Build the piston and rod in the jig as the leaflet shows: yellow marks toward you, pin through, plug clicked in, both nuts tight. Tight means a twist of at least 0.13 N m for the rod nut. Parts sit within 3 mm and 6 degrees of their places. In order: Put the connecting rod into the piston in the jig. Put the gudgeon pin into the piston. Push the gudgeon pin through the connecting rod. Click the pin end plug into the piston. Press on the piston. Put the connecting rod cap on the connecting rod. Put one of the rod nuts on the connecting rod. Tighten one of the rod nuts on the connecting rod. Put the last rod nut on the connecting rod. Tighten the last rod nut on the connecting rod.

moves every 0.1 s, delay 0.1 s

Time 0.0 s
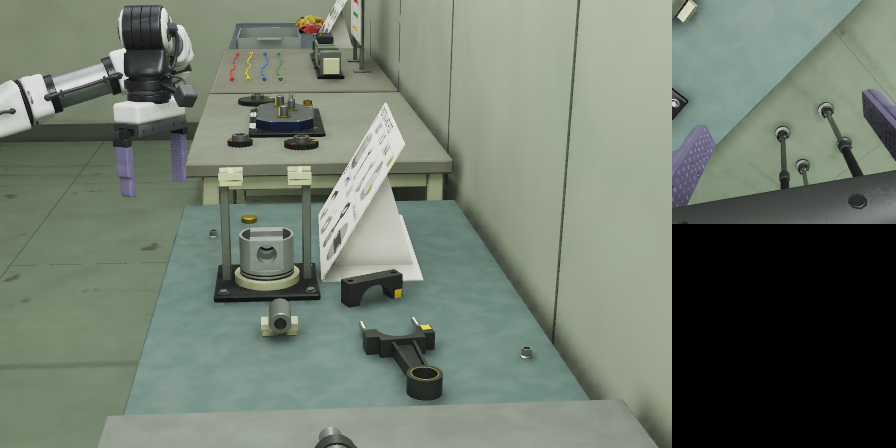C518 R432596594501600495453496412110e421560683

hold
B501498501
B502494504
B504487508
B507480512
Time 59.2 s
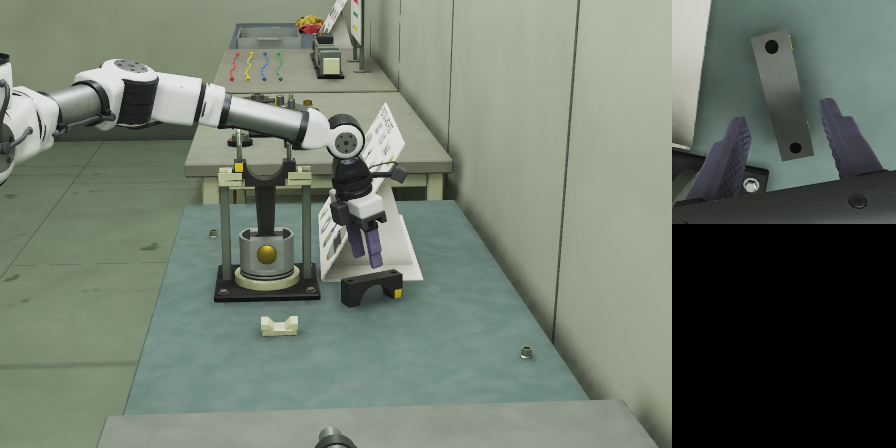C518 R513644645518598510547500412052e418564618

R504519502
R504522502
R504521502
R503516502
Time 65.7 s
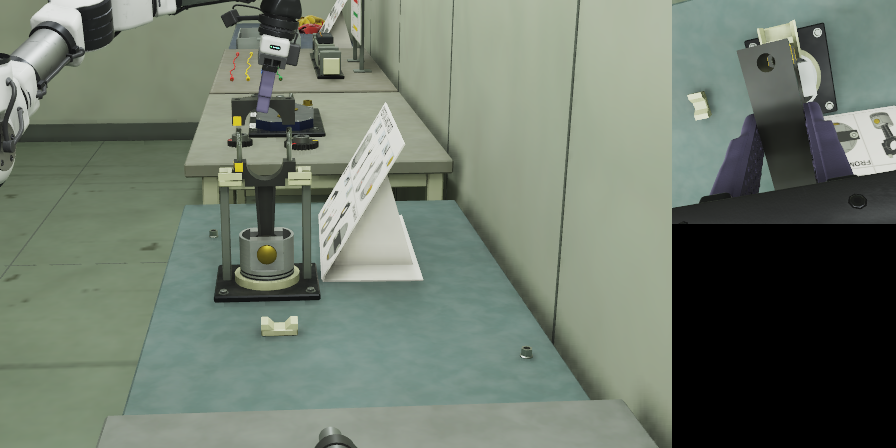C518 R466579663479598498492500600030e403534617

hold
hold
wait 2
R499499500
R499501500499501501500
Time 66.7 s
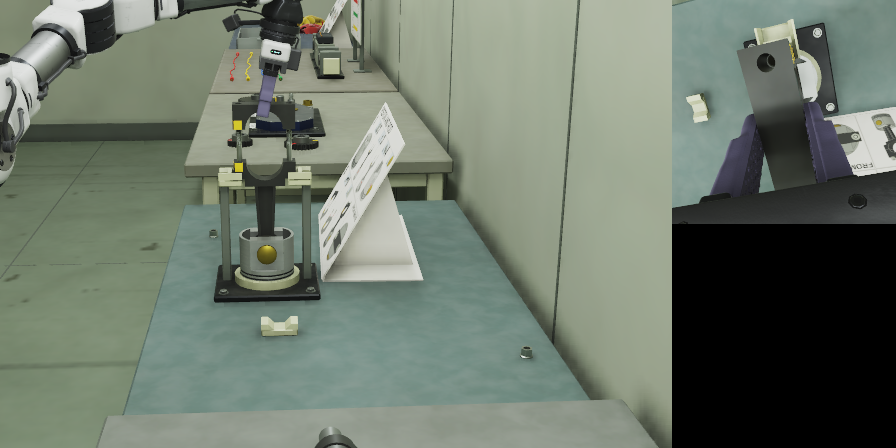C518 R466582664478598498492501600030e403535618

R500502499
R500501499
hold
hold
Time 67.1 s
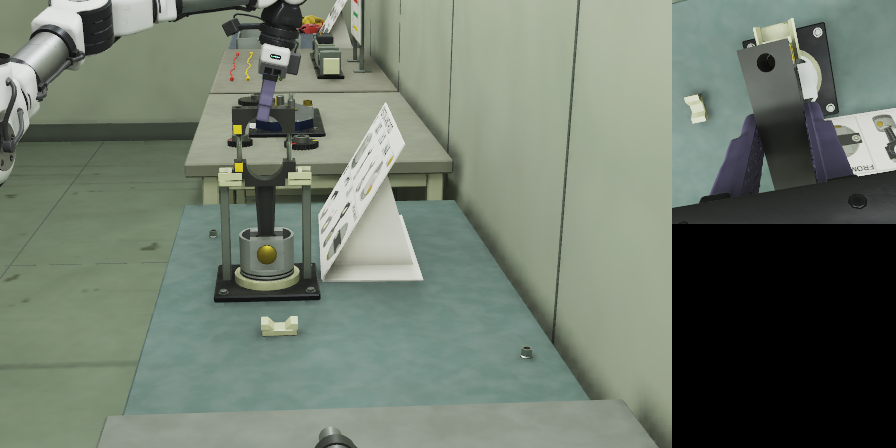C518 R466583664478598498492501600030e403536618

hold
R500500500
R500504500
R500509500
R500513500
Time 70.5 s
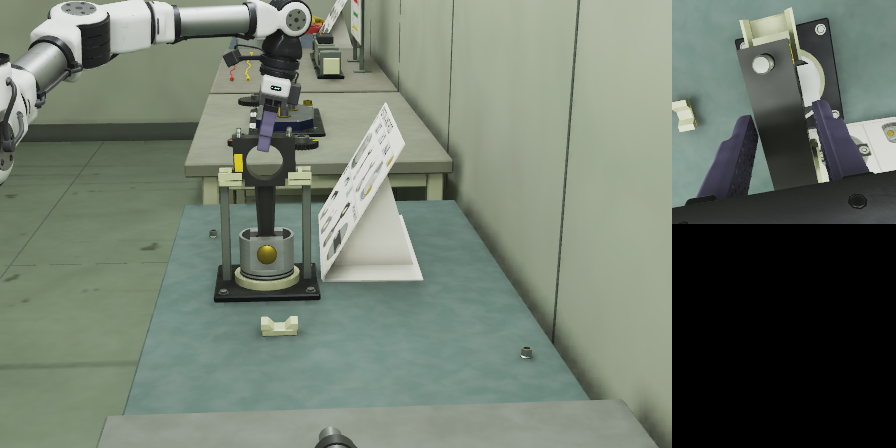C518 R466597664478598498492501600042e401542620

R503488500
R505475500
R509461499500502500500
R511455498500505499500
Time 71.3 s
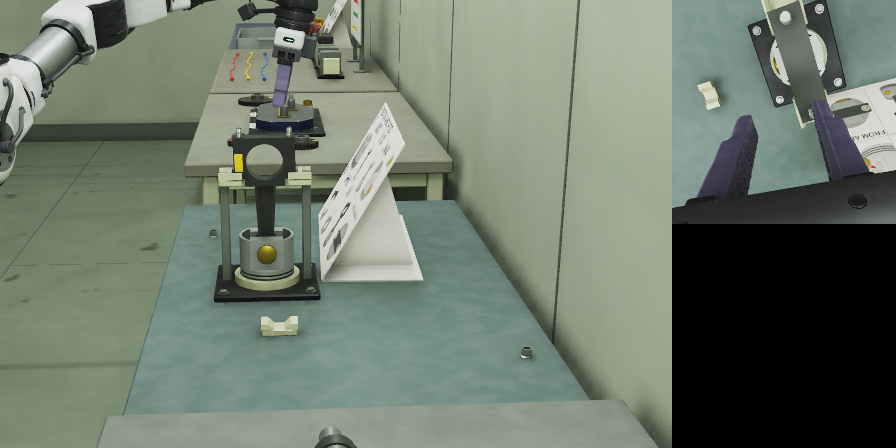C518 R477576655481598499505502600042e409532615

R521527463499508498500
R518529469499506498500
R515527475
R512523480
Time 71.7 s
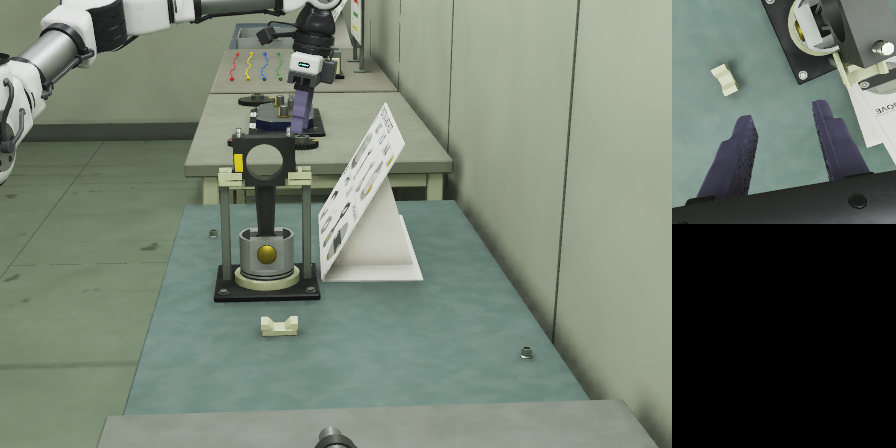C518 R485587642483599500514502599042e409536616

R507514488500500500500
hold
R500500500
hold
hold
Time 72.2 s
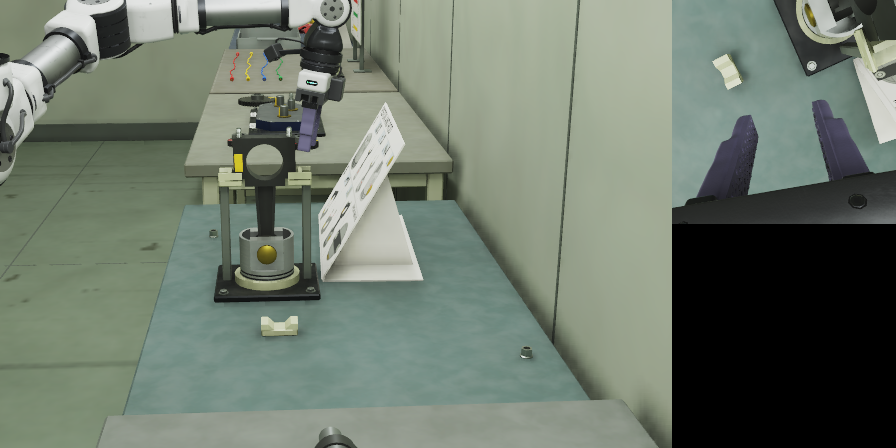C518 R487591638483599500514502599042e409537617

B505505500
B514514500
B523524500
B531531500
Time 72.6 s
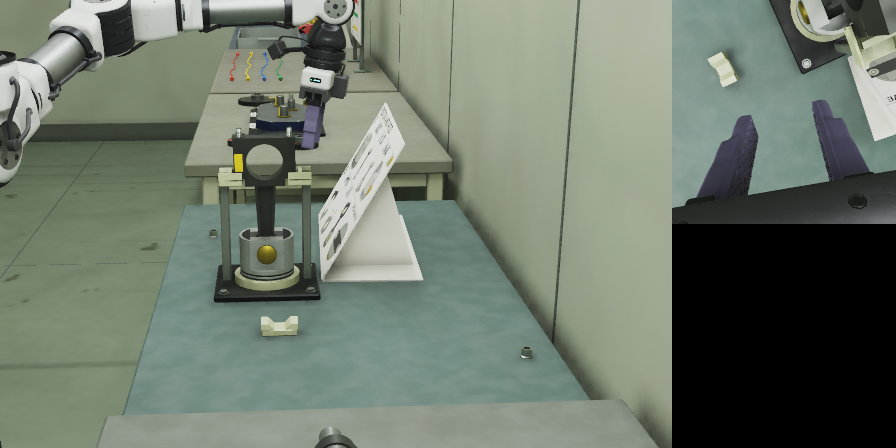C518 R491590643483599500514502599042e414537622

B535535500
B535535500
B532533500
B526527500
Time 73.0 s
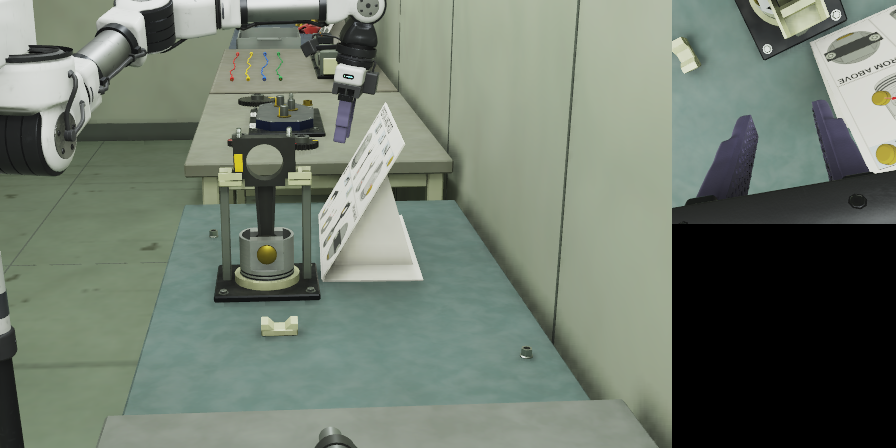C518 R503591657483599500514502599042e424537634

B518518500
B508508500
hold
hold
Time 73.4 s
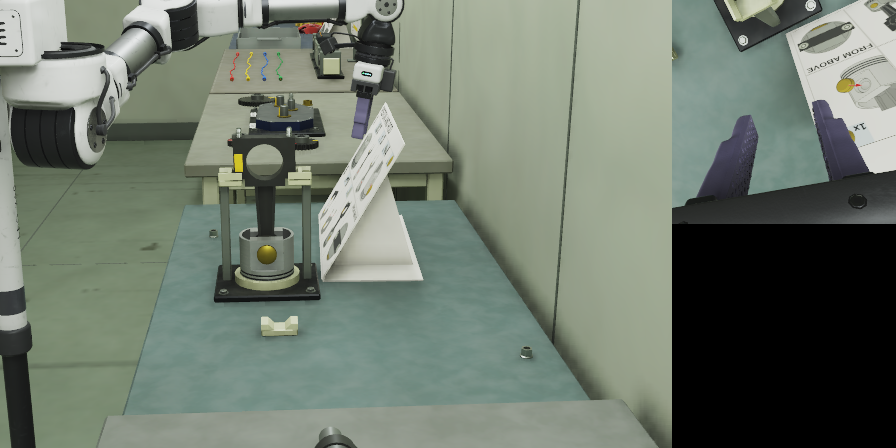C518 R509591665483599500514503599042e432537643

hold
hold
hold
hold
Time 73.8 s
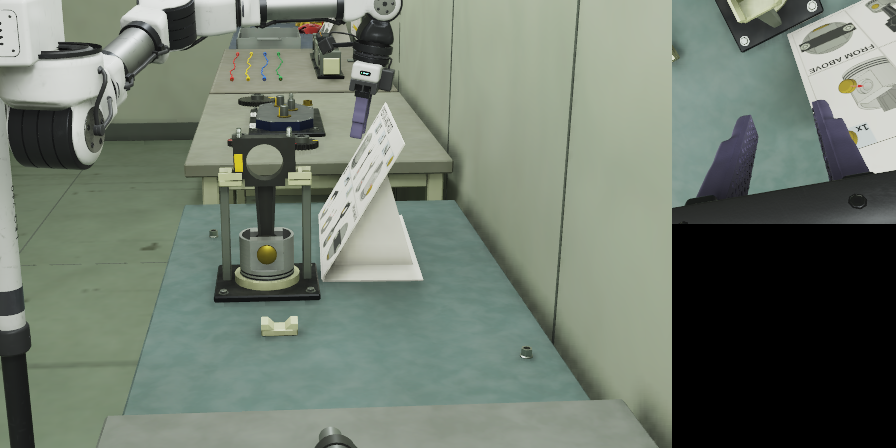C518 R509591664483599500514502599042e431537642

R506503493
R514508485500501500500
R525514474499504499500
R533519467499507498500
R539523460499511497500
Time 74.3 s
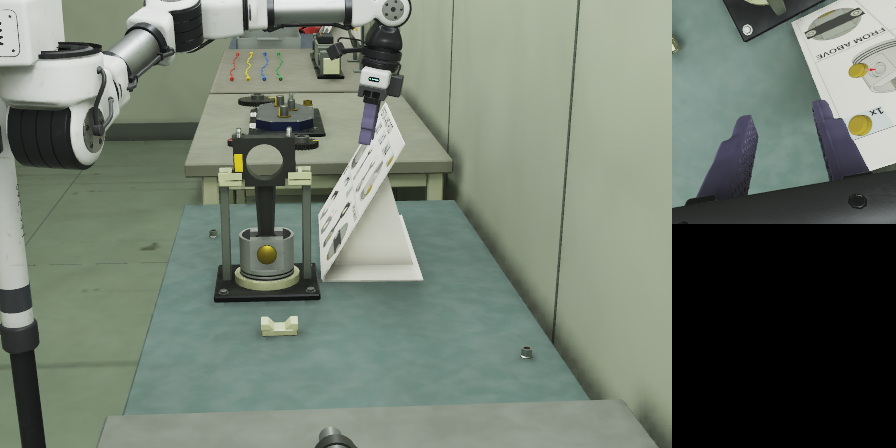C518 R514594659484599500517503599042e435539641

R541524456498513497497
R542525454498514496500
R542526455498514496500
R541528454499514496500
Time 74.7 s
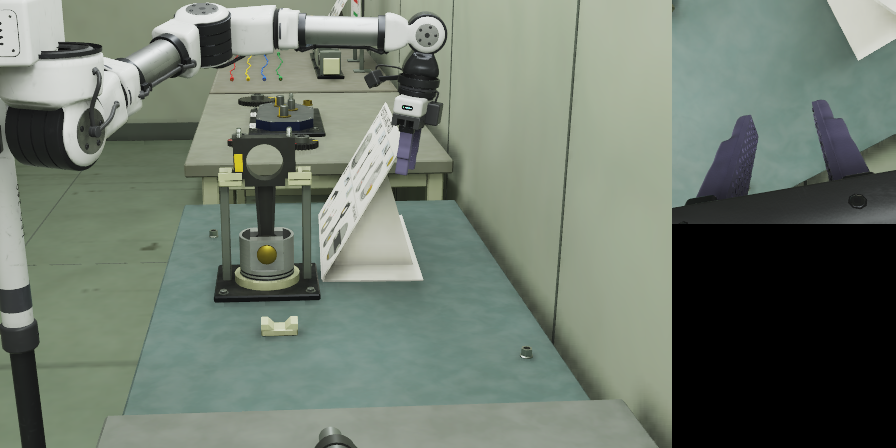C518 R531603641488599500533504594042e448544638

R541528453499514496500
R539529453499514496500
R537530453499515496497
R535532453499514496500
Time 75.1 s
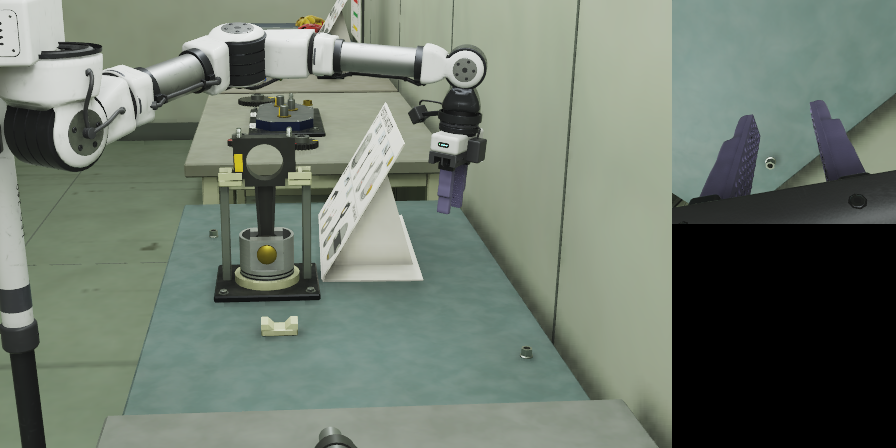C518 R548615622493600500552504585039e463551630

R533534452499514496500
R530535455500512496500
R526537458500510497500
R522539463500506498500
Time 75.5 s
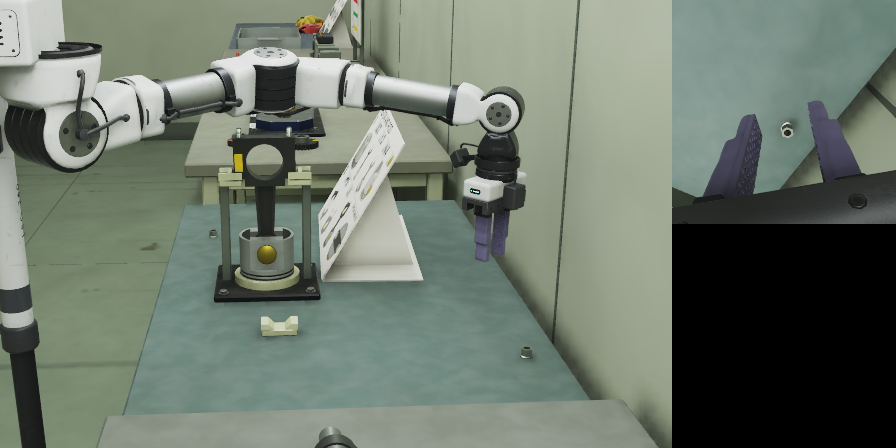C518 R562629603498600500568501573036e475560619

R518541468
R513536478
R509529486
R506519494
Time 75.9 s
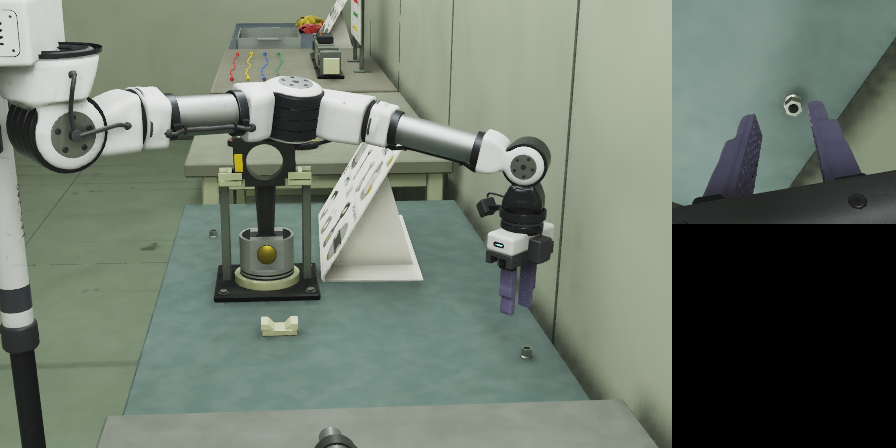C518 R570645589499600500572501570036e484569608

R503512497
hold
R500501500
hold
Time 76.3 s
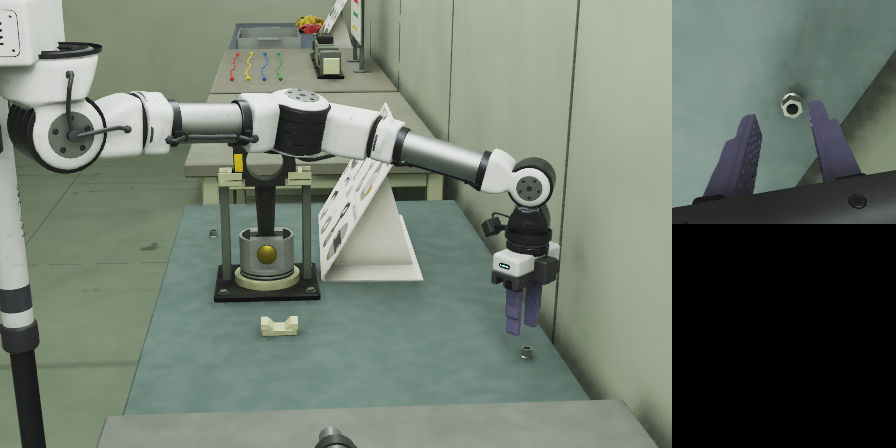C518 R571651588499600500572500570036e485573605

hold
hold
R503506500
R505512499
R506519498
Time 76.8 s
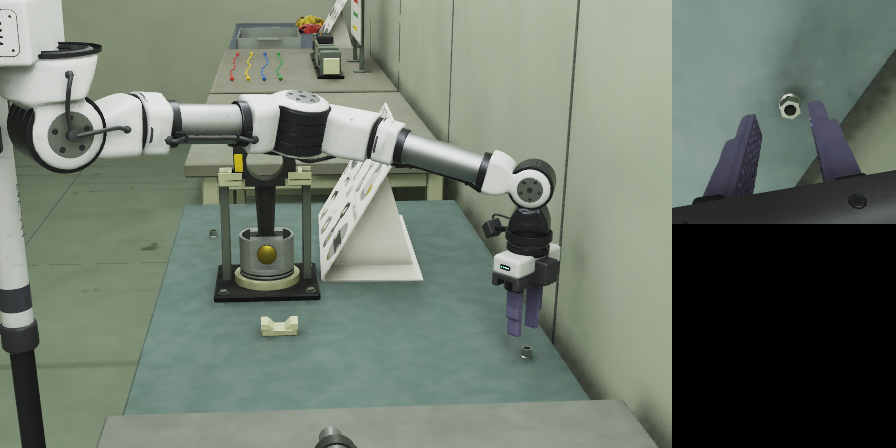C518 R572653588499600500572500570036e486574603

R505521499
R503518499
R501513500
R501506500
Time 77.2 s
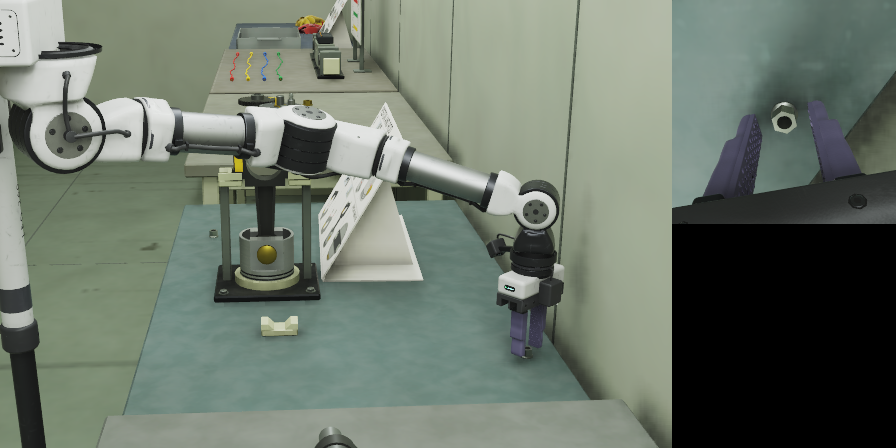C518 R574660587499600500572500570036e488578599

R500503500
hold
R500500500500500500464
hold
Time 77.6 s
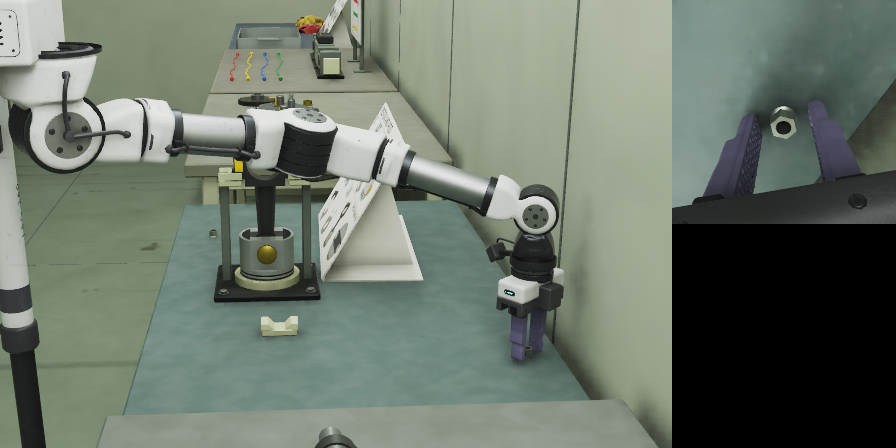C518 R574661587499600500572500570036e488579599

hold
hold
hold
hold
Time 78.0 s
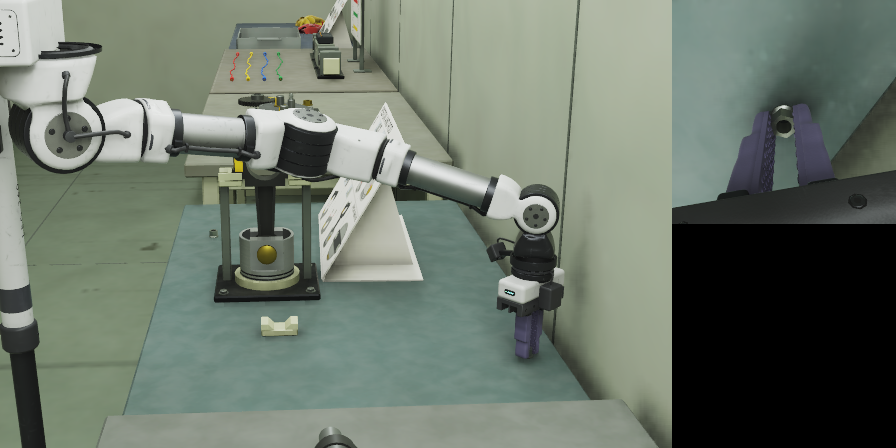C518 R574661587499600500572500570015e488579598

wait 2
R496488500
R491475500
R479469499
R467472498
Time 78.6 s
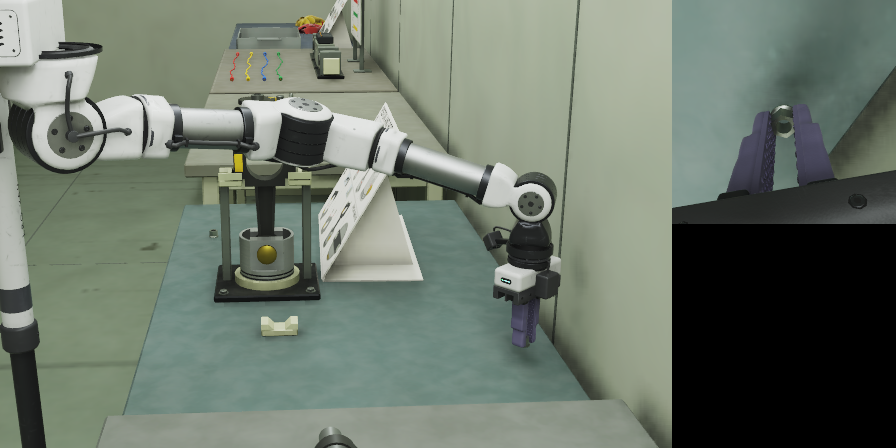C518 R571654587500600501572500570015e486576602

R467474499e477481536
R476474499
R487479499
R494486499
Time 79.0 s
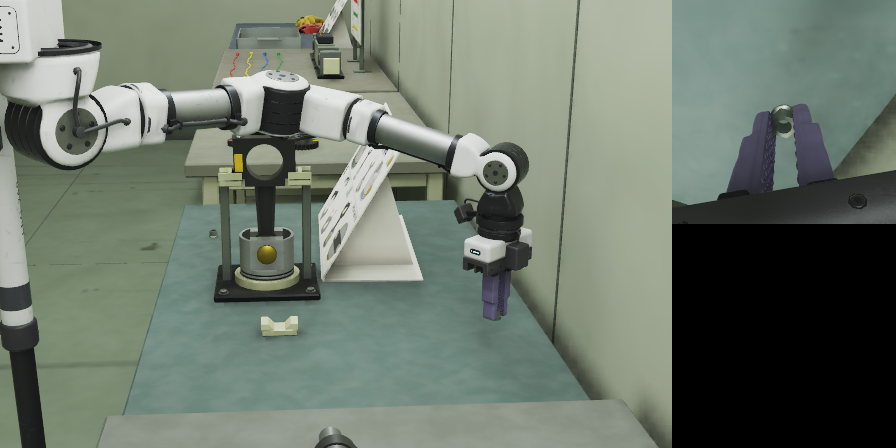C518 R560644587500600501572500570015e478567616

R498493500
hold
hold
hold
B499500500
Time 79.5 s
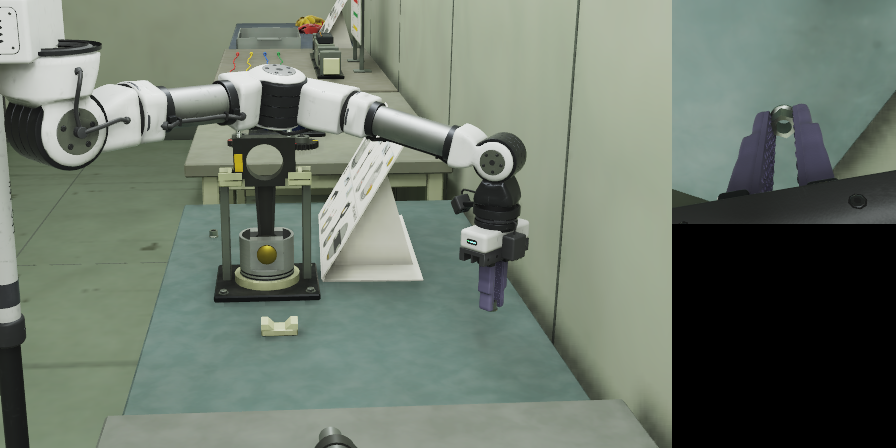C518 R559641586499600500572500570015e477565618

B494503500
B485508500
B474515500
B464521500
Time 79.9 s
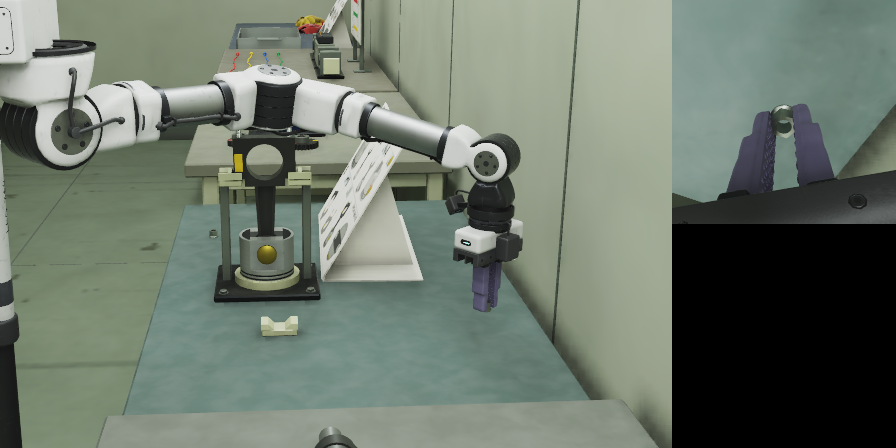C518 R553641589499600500572500570015e471565620

B455526500
B449530500
B444532501
B442534501
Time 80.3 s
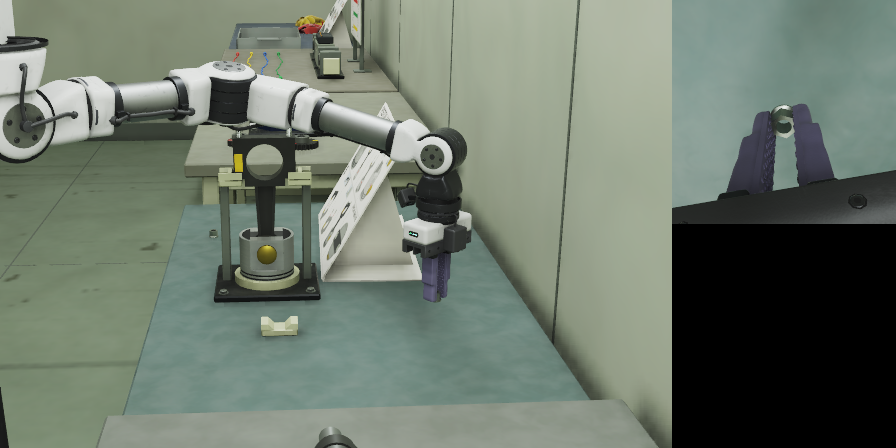C518 R535641598499600500572500570015e456565628

B441534500
B443533500
B447531500
B453527500
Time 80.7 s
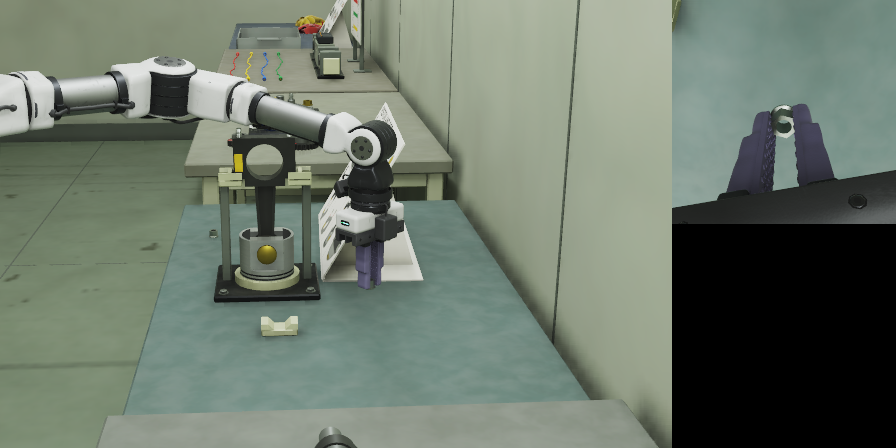C518 R507641612499600500572500570015e425565643

B461523500
B470517500
B481511500
B491505500
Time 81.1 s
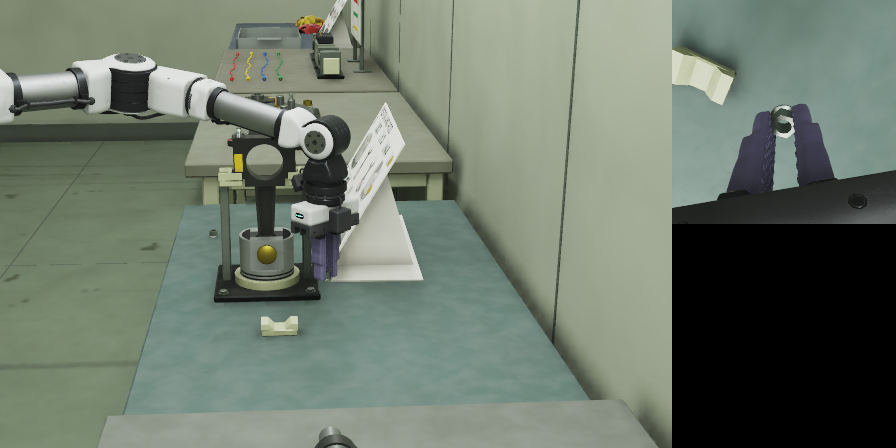C518 R494641618500600500572500570015e413565649

hold
hold
hold
hold
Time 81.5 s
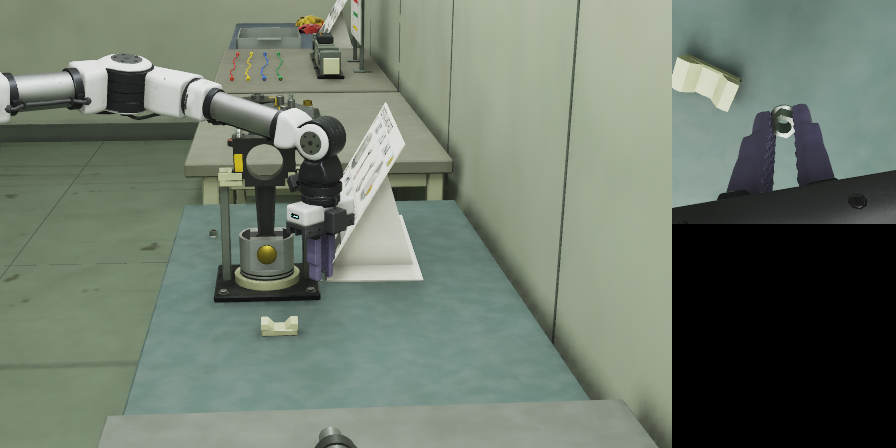C518 R493641619499600500572500570015e411565650

hold
hold
R498487505500501500500
R496472510500502500500
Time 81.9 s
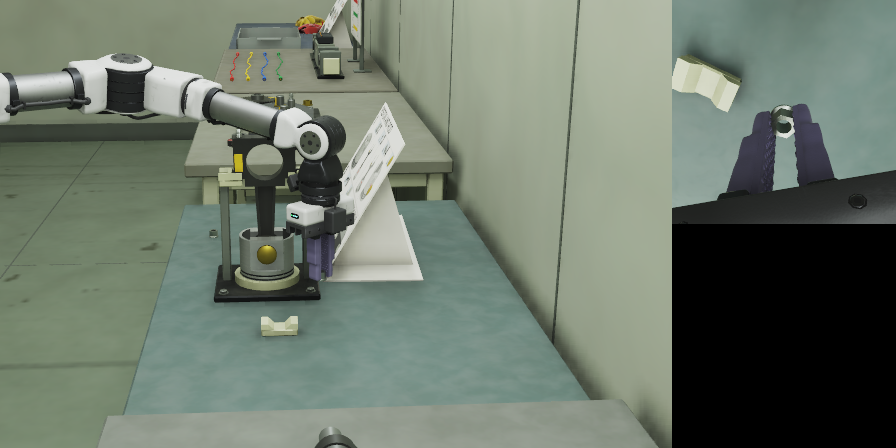C518 R493641619499600500572500570015e411565650

R495458516500506500500
R493451519500510500500
R492446522500512500500
R492444525500513500500
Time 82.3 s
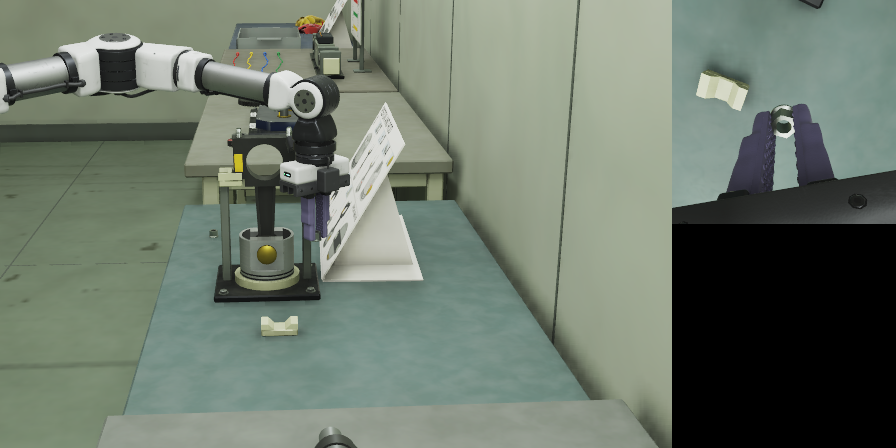C518 R490620627500600501580500560015e405554655

R492444526500514501500
R492444528500515501500
R492446531500514500500
R492448534500514500500
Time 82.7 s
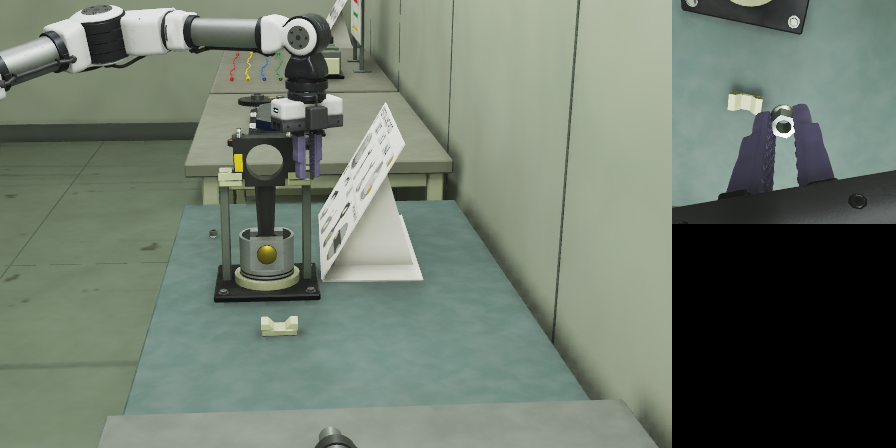C518 R487600637500600500589500545015e401546658

R491452538501514500500
R490457540501514500500
R487470542500512500500
R484484541500510501500
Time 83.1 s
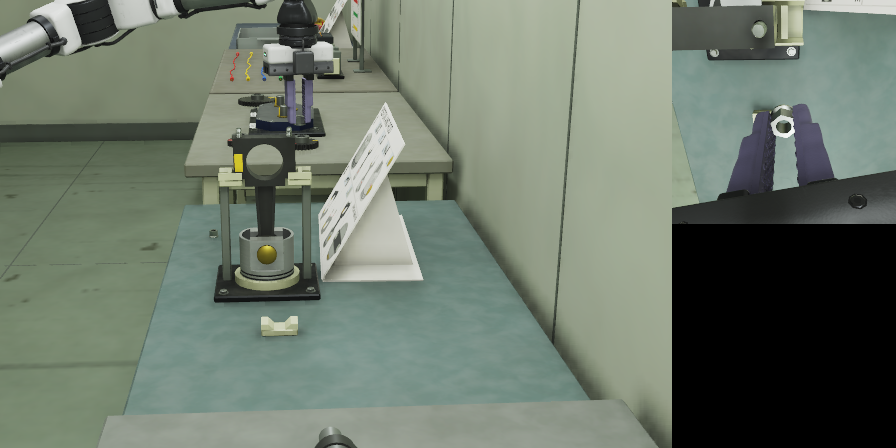C518 R482579655500600501597500524015e394536660

R486500532500506501500
R491510520501503500500
R496513509
R498510504
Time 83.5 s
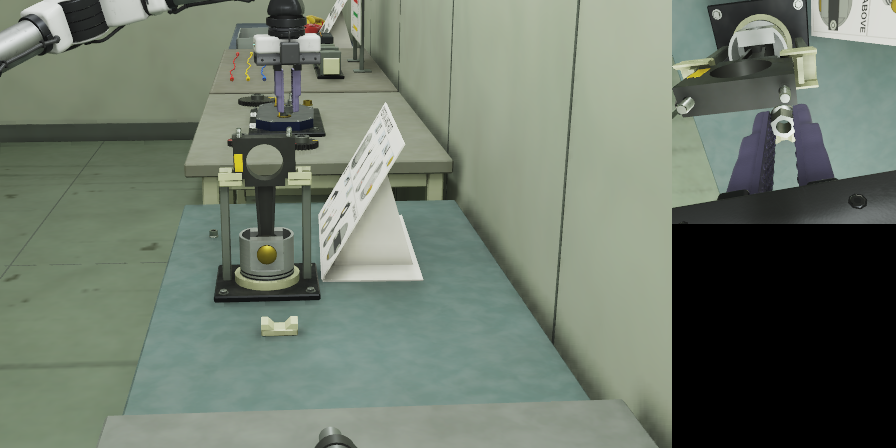C518 R478581664500600501598500518015e390537663

hold
R500502500
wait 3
R500501500
R501502500499500500500
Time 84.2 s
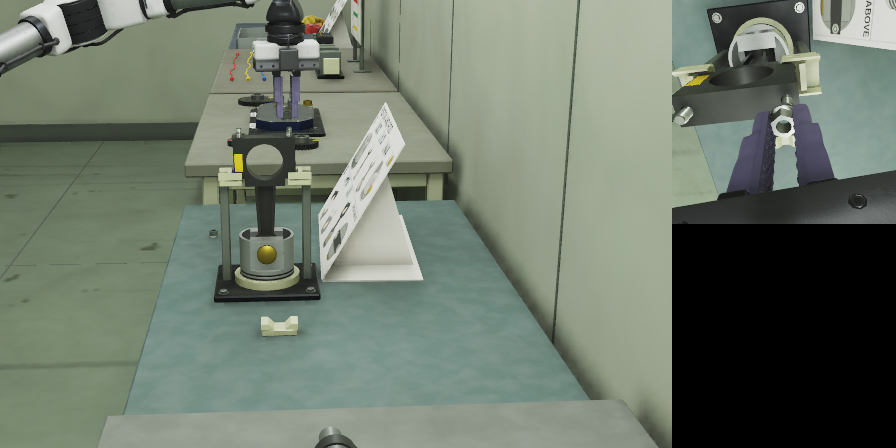C518 R478583665500600501598500518015e389538664

R502504500
R502505500
R502506500
R501506500
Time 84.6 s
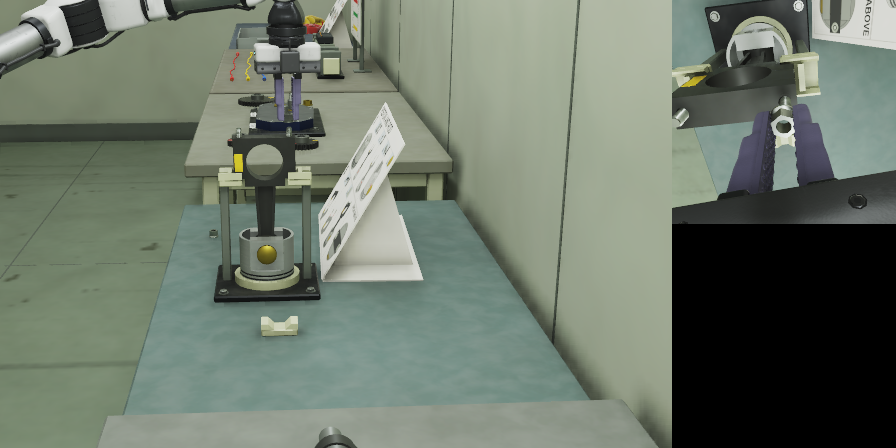C518 R478584665500600500598500518015e389539664

R500506500
R500506500
R500505500
R500505499
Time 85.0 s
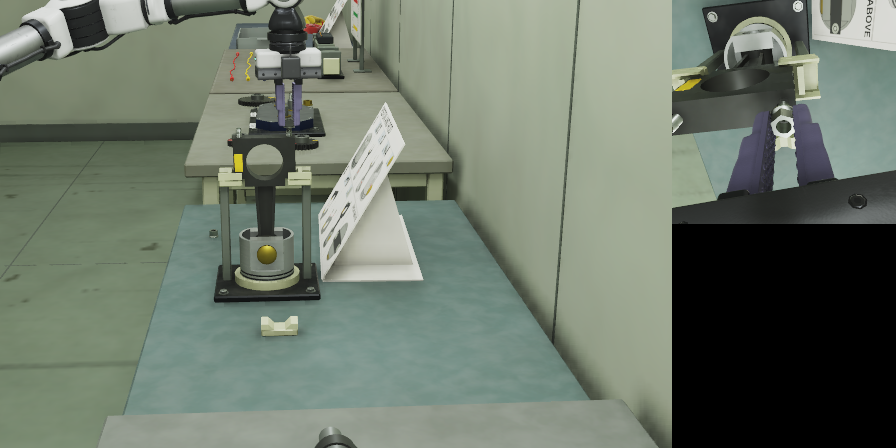C518 R478587665500600500598500519015e389540665

R500505500
R500505500
R500504500
hold
